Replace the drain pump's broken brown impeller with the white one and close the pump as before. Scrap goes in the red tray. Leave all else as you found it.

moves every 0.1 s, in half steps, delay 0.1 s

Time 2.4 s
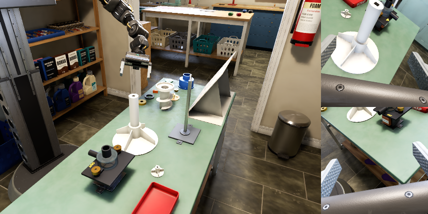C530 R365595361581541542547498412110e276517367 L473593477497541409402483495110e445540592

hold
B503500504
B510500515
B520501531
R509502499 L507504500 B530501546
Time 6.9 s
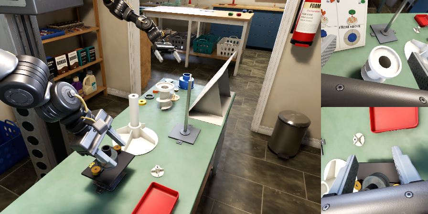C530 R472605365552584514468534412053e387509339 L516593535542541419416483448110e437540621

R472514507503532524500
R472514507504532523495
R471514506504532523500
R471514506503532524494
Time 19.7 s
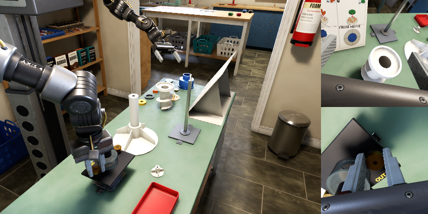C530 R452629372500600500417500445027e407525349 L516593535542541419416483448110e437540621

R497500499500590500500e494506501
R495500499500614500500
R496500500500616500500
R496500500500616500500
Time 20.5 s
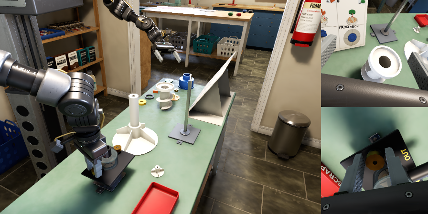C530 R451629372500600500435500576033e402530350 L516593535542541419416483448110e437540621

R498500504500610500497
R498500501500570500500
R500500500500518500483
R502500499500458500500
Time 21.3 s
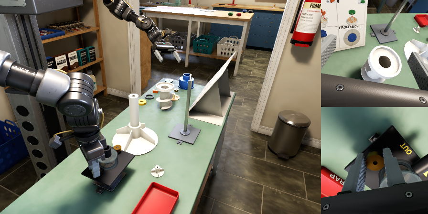C530 R451629372500600500435500576027e402530351 L516593535542541419416483448110e437540621

R504500500500382500500
R504500500500382500500
R503500501500382500500
R504500502500384500500
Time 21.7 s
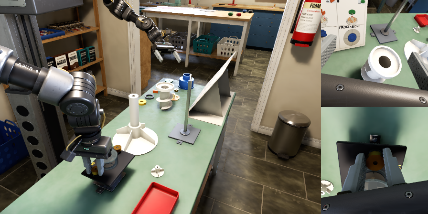C530 R452629372500600500400500504027e404527350 L516593535542541419416483448110e437540621

R502500503500390500506
R501500502500428500500
R498500501500480500510
R496500500500542500506
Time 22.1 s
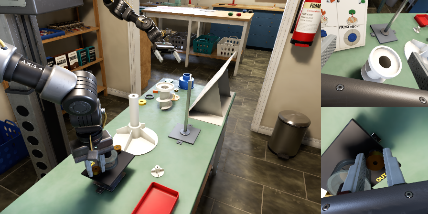C530 R452629372500600500416500445034e407525349 L516593535542541419416483448110e437540621

R497498499500590500500e493506500
R496500500500612500500
R497500499500616500500
R496500500500618500500
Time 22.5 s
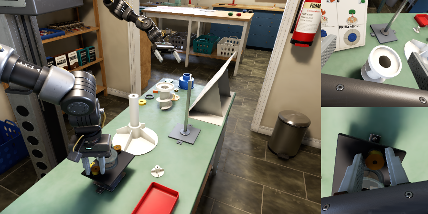C530 R452629372500600500400500503033e405526349 L516593535542541419416483448110e437540621

R496500500500618500500
R495500503500616500500
R498500504500618500500
R498500504500618500500
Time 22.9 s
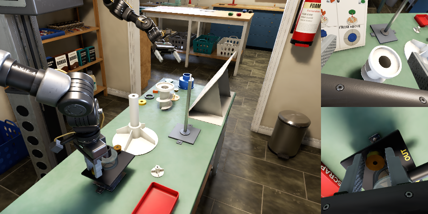C530 R451629372500600500434500575033e402530350 L516593535542541419416483448110e437540621

R499500505500610500497
R499500503500570500500
R500500500500520500483
R501500497500458500500e510488497
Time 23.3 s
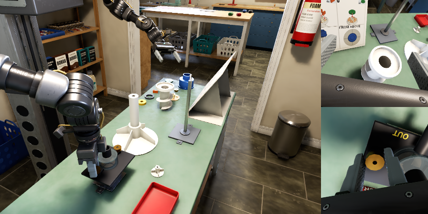C530 R451629373500600500491500600027e400533352 L516593535542541419416483448110e437540621

R501500497501410502500
R501500497500386500500
R502500496500384500500
R502500496500384500500
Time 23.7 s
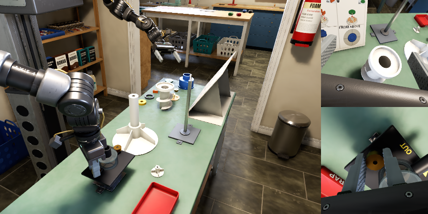C530 R451629372500600500435500576027e402530351 L516593535542541419416483448110e437540621

R503500498500382500500
R503500498498382501500
R503500501498382501500
R503500501500384500500
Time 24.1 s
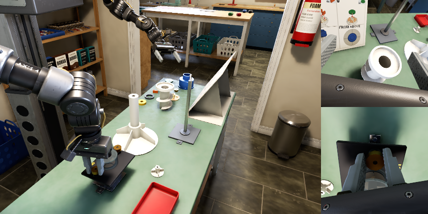C530 R452629372500600500400500503027e404527350 L516593535542541419416483448110e437540621

R503500501500392500506
R501500502500430500500
R500500500500480500510
R497500499500542500506e499500498
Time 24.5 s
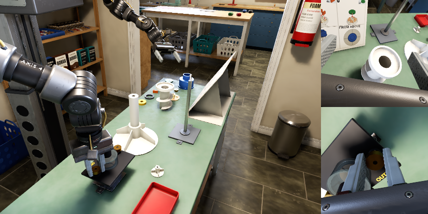C530 R452629372500600500416500445034e407525350 L516593535542541419416483448110e437540621

R499500498500588500500
R497500499500612500500
R496500500500618500500
R494500501500616500500
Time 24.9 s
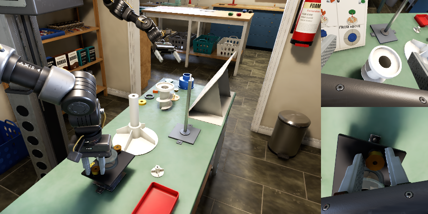C530 R452629372500600500400500504033e405526350 L516593535542541419416483448110e437540621

R495500503500616500500
R498500504500616500500
R498500504500616500500
R498500504500618500500
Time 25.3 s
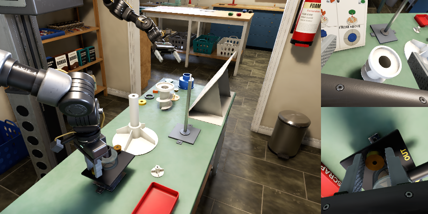C530 R451629372500600500435500576033e402530351 L516593535542541419416483448110e437540621

R498500504500610500497e491510505
R498500501500570500500
R502498499500520500483
R502500499500456500500
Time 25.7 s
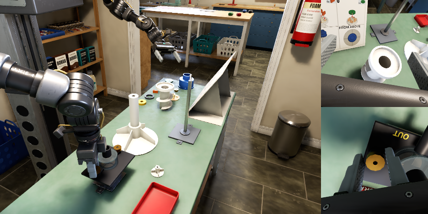C530 R451629373500600500491500600027e400532352 L516593535542541419416483448110e437540621

R502500496500410500500
R502500496500388500500
R502500496500382500500
R503500498500382500500
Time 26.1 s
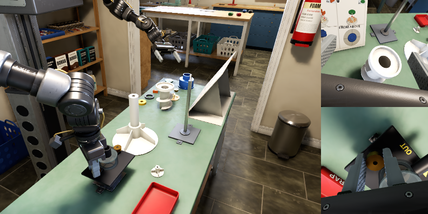C530 R451629372500600500435500576026e402530351 L516593535542541419416483448110e437540621

R503500498500384500500
R504500500500384500500
R503500501500382500500
R504500502500382500500
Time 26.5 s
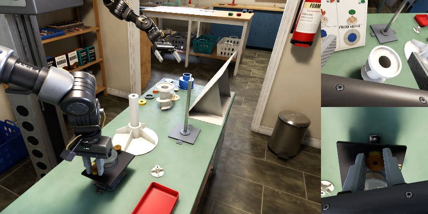C530 R452629372500600500400500504026e404527350 L516593535542541419416483448110e437540621

R502500503500390500500
R501500502500428500500
R498500501500472500500
R498500501
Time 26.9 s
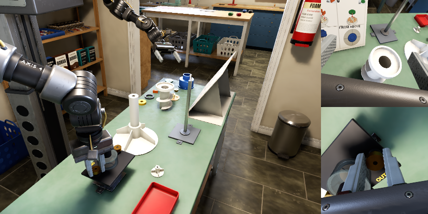C530 R453629372500600500417500445026e407525349 L516593535542541419416483448110e437540621

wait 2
R498500501500502500506
R498500501500510500510
R496500500500548500507e499500498
R496498500500590500500
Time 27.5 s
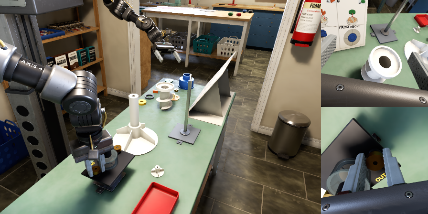C530 R452629372500600500416500446032e407525350 L516593535542541419416483448110e437540621

R497498499500614500500
R497500499500618500500
R496502500500618500500
R494500501500616500500
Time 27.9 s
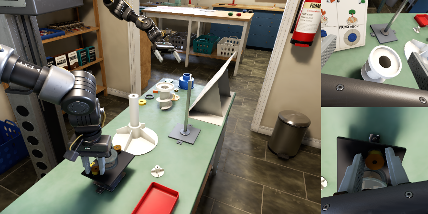C530 R452629372500600500401500514033e405527350 L516593535542541419416483448110e437540621

R497500502500616500500
R498500504500618500500
R498500504500616500500
R498500504500608500496
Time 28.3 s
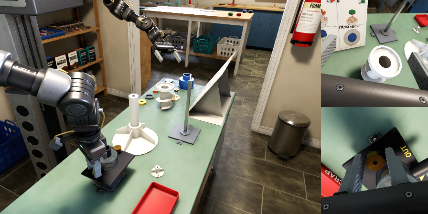C530 R451629372500600500443500582033e402530351 L516593535542541419416483448110e437540621

R498500501500570500500
R500500500500520500483
R502500499500458500500
R501500497500412500500e512482493
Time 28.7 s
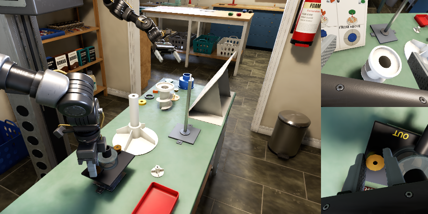C530 R451629373500600500489500599027e400533352 L516593535542541419416483448110e437540621

R502500496500386500500
R502500496500382500500
R503500498500382500500
R503500498500382500500
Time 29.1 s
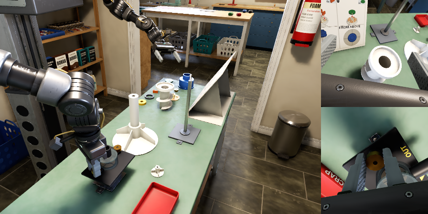C530 R451629372500600500428500569026e402529350 L516593535542541419416483448110e437540621

R504500500500382500500
R503500501500384500500
R503500501500382500500
R504500502500390500507
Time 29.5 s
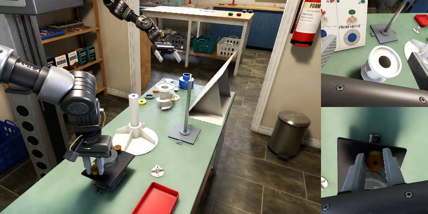C530 R452629372500600500400500493026e405527350 L516593535542541419416483448110e437540621

R501500502500430500500
R498500501500480500510
R497500499500542500507
R499498498500590500500e494504501
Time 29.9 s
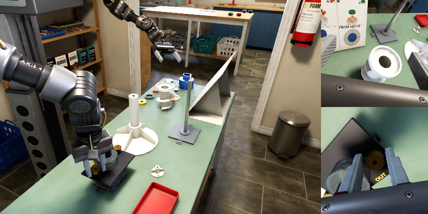C530 R452629372500600500416500446036e407525349 L516593535542541419416483448110e437540621

R496500500500614500500
R496500500500616500500
R494500501500618500500
R496498500500618500500
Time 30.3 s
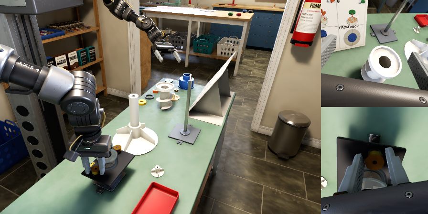C530 R451629372500600500401500513033e404527350 L516593535542541419416483448110e437540621

R497500502500618500500
R498500504500616500500
R499500505500616500500
R499500505500610500496
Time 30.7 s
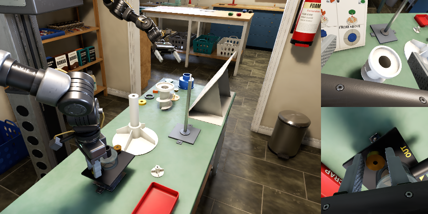C530 R451629372500600500442500582033e401530351 L516593535542541419416483448110e437540621

R498500501500572500500
R500500500500520500483e503498498
R501500497500458500500
R501500497500410500500
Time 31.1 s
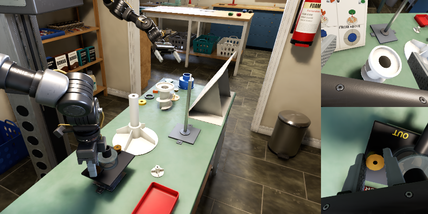C530 R451629373500600500490500599027e400532352 L516593535542541419416483448110e437540621

R502500496500386500500
R502500496500382500500
R503500498500382500500
R503500498500384500500
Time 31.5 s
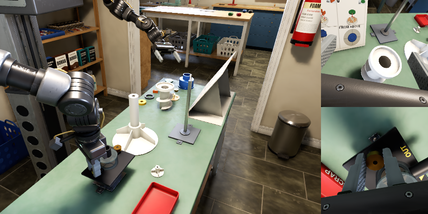C530 R451629372500600500427500569026e402529350 L516593535542541419416483448110e437540621

R504500500500382500500
R503500501500382500500
R503500501500384500500
R503500501500390500507e517482497
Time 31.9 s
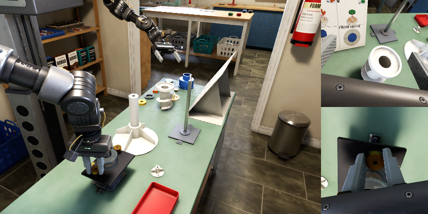C530 R452629372500600500400500493026e405527350 L516593535542541419416483448110e437540621

R501500502500430500500
R498500501500480500510
R497500499500542500507
R499500498500588500500
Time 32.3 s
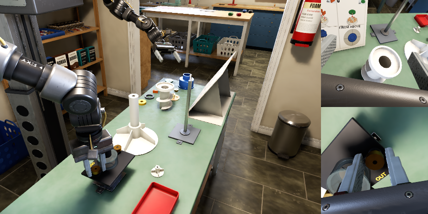C530 R452629372500600500416500446036e407524349 L516593535542541419416483448110e437540621

R497500499500614500500
R496500500500618500500
R496500500500618500500
R497500502500616500500
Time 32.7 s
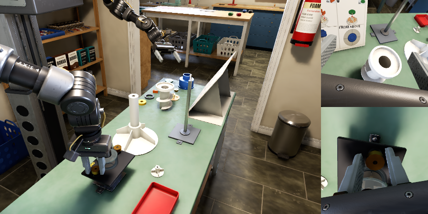C530 R452629372500600500401500513033e404527350 L516593535542541419416483448110e437540621

R495500503500618500500
R498500504500608500496
R498500501500570500500
R500500500500518500485
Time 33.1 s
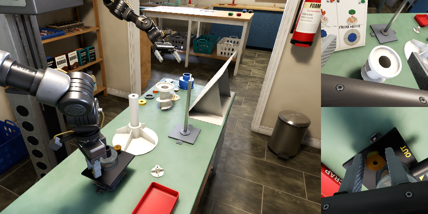C530 R451629372500600500442500581031e401530351 L516593535542541419416483448110e437540621

R499500498500458500500e509488495
R501500497500410500500
R503500498500388500500
R503500498498384501500
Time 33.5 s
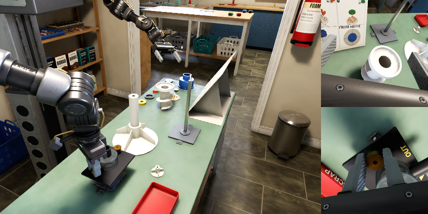C530 R451629372500600500427500569026e402529350 L516593535542541419416483448110e437540621

R503500498500382500500
R503500501500382500500
R503500501500384500500
R503498501500390500500
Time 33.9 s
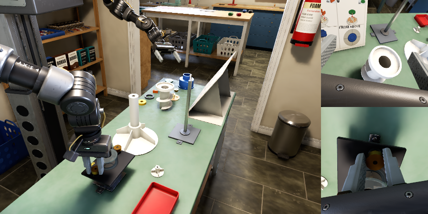C530 R452629372500600500400500493026e405526350 L516593535542541419416483448110e437540621

R503496501500430500500
R500492500500472500500
hold
hold
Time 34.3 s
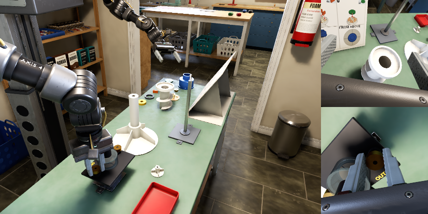C530 R452628372500600500417500444026e407524349 L516593535542541419416483448110e437540621

hold
R500486500500502500500
R503474498500506500500
R517472490500516500500
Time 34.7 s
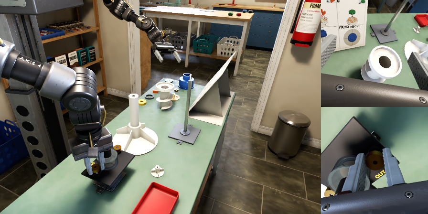C530 R452626372500600500417500445026e407524349 L516593535542541419416483448110e437540621

R530484484500526500500
R538504482500532500500
R538522482500534500500
R529532485500532500500
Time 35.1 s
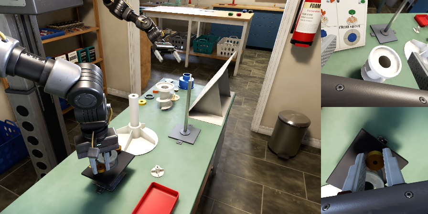C530 R458625369500600500408500461026e409523349 L516593535542541419416483448110e437540621

R515534491498526501500
R505528497499516498500
R500518500499506498500
R498508501
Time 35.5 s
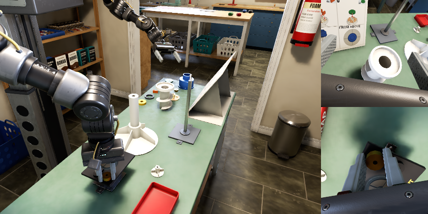C530 R461631367500600500403500476026e412527353 L516593535542541419416483448110e437540621

hold
hold
R500500500500500500511
hold
hold
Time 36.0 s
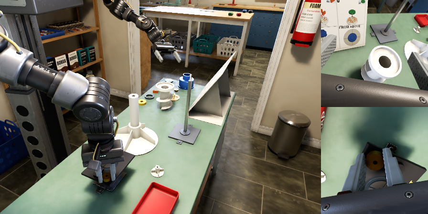C530 R461632367500600500403500476026e412528353 L516593535542541419416483448110e437540621

hold
R500498500
R500484500500502500500
R501464502500506500500
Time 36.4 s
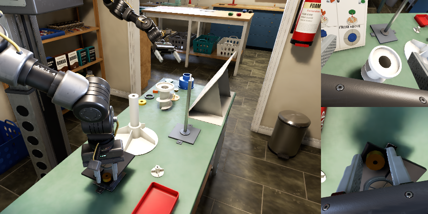C530 R461632367500600500403500476037e412528353 L516593535542541419416483448110e437540621

R502438511500516500500
R502420522500526500497e499464479
R504418546500532500500
R506432569501536502500
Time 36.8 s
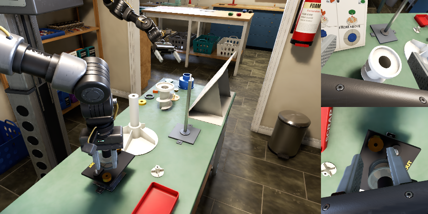C530 R462618370501600500401501489035e411523350 L516593534542541419416483448110e437540621

R508462588501536502500e541494515
R510488599501536502500e558496526
R510520594500534500500e556516539
R509542585500534500500
